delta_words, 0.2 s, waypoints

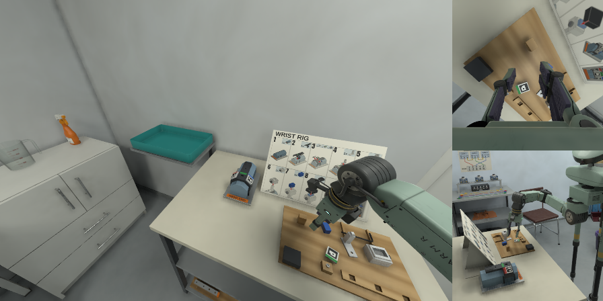R 301 448 290, 6 97 22, 84 -17 52, 45. Base. Camera 1357, 0 53 85, 100 0 0

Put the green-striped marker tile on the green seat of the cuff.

R right 43 down 34 near 57 tipnear 7 ccw 16 tipleft 7 B500500500
